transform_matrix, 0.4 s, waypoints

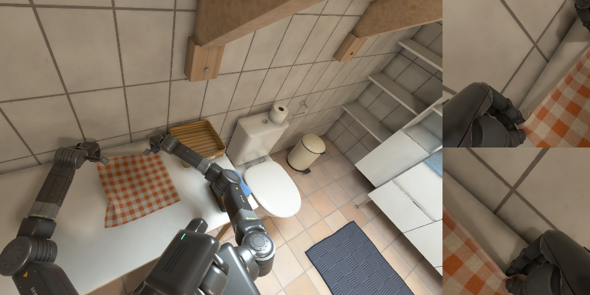R 706 -146 25, 9 1 -100, 99 10 9, 0, tips 15 41 124, 21 54 126, 4 48 125, -13 47 122, -27 49 110. L 698 123 94, 10 -2 -99, -88 47 -10, 0, tips 14 -43 124, 21 -56 126, 4 -52 125, -13 -48 122, -27 -50 109. Base. Camera 33 90 994, 45 -47 -76, -48 -84 23
right matrix: -0.103 0.991 0.088 0.706 0.995 0.102 0.007 -0.146 -0.002 0.088 -0.996 0.025; gripper: 0.000; thumb: 0.015 0.041 0.124; index: 0.021 0.054 0.126; middle: 0.004 0.048 0.125; ring: -0.013 0.047 0.122; little: -0.027 0.049 0.110
left matrix: -0.472 -0.876 0.098 0.698 -0.881 0.472 -0.022 0.123 -0.027 -0.097 -0.995 0.094; gripper: 0.000; thumb: 0.014 -0.043 0.124; index: 0.021 -0.056 0.126; middle: 0.004 -0.052 0.125; ring: -0.013 -0.048 0.122; little: -0.027 -0.050 0.109
base: 0.000 0.000 0.000

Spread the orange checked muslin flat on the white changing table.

right matrix: -0.103 0.991 0.088 0.706 0.995 0.103 0.007 -0.146 -0.002 0.088 -0.996 0.024; thumb: 0.016 0.053 0.119; index: 0.020 0.045 0.123; middle: 0.004 0.045 0.124; ring: -0.013 0.048 0.122
left matrix: -0.473 -0.876 0.097 0.694 -0.881 0.473 -0.023 0.116 -0.026 -0.097 -0.995 0.116; thumb: 0.016 -0.047 0.122; index: 0.021 -0.051 0.124; middle: 0.005 -0.051 0.124
